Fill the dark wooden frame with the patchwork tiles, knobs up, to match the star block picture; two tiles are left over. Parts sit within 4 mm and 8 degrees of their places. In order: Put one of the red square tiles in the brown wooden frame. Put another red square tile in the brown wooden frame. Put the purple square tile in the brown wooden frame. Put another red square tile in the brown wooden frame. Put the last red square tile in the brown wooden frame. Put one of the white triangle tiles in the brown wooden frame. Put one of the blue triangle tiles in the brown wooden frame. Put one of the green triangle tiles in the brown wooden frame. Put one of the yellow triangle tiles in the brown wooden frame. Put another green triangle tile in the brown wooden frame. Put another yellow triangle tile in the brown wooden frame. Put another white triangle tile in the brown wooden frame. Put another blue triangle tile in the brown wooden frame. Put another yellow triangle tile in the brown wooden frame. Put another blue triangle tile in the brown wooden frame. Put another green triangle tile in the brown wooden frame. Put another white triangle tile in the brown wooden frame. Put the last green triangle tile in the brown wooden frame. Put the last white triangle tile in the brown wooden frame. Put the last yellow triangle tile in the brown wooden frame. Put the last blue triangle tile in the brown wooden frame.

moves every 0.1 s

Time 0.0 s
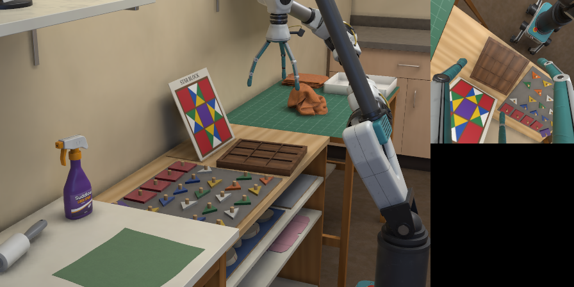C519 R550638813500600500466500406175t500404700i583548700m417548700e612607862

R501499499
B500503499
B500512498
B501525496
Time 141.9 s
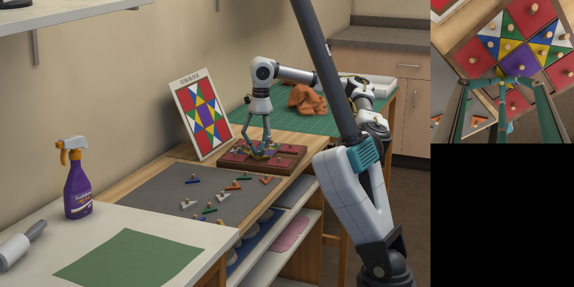C519 R536699803499600500600501506007t500489699i508505698m492505699e622648817

R501504501
R501502501
hold
hold
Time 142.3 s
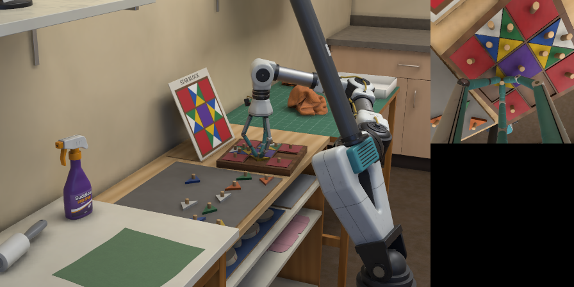C519 R536700804499600500600501506007t500489699i508505698m492505699e622648817

R500500499
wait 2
Rt500506498i493495497m508495497
Rt500499500i500500501m500499500
R501499499i501500500m499500500
Rt500498500i501501500m499501500
Rt500498500i502501499m499501500
R500497499t500498500m498502500
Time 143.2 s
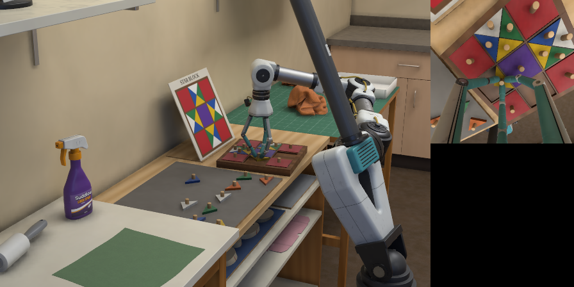C519 R536700804499600500600501506012t500486699i510506698m490506699e622648817

R500489499t500491500i508505500m490506500
R499480497t500490500i510506501m488507500
R494472485m491505500
R488471470t500497501
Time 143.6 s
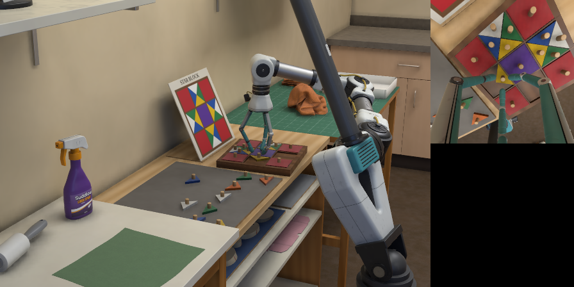C519 R535695802499600500600501506035t500476699i520512699m479513699e621647816

R481477452e469484498
R476485440e462484497
R473493432e455485495
R472497430i501500500e452486493
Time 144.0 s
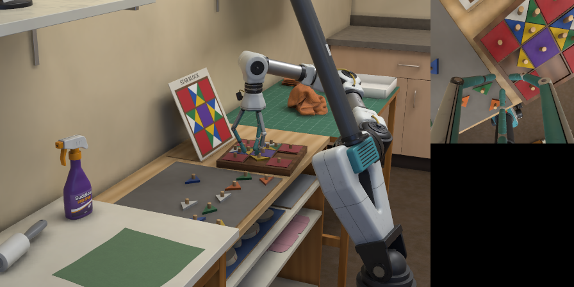C519 R527690783499600500600501506036t500476700i520512699m479513699e609641815

R472499429
R472499430
R472498430
R472499430e444489481
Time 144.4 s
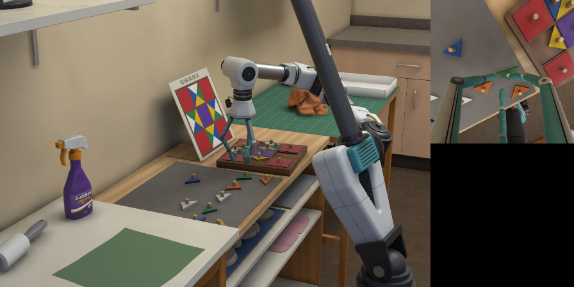C519 R518690761500600500600500506036t500476700i521512699m479513699e591636811

R472499430e443487476
R472499430e443487472
R472499430e444489469
R472499430e444489464
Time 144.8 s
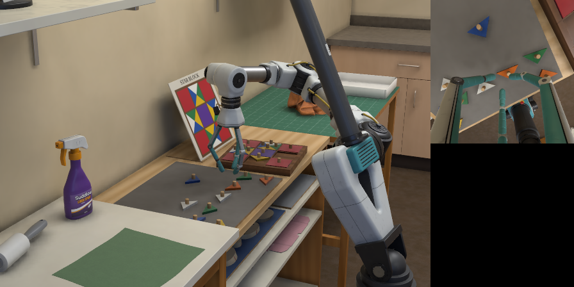C519 R509690738500600500600500506036t500476700i521512699m479513699e572631802

R472499430e448489462
R472499430
R472499430
R473499430
